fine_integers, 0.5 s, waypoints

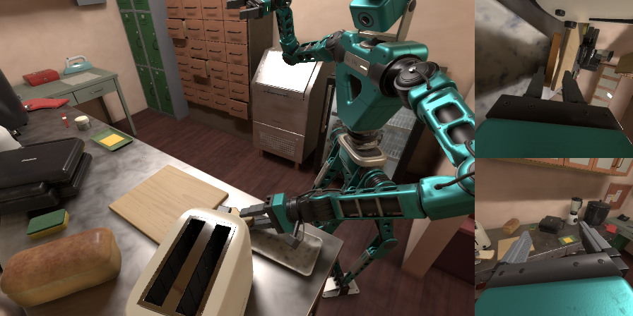R 447 -293 489, 93 36 -7, 37 -89 26, 94. L 500 323 43, 86 -29 -42, 36 -21 91, 36. Camera 541 772 589, -4 -80 -59, -99 10 -6
44735,-29315,48928,-21327,-7053,-20913,9400,49993,32318,4329,17602,11515,8361,3609

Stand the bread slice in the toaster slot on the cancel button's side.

44731,-29310,48930,-21326,-7054,-20914,9400,49957,32335,4332,17607,11514,8362,709
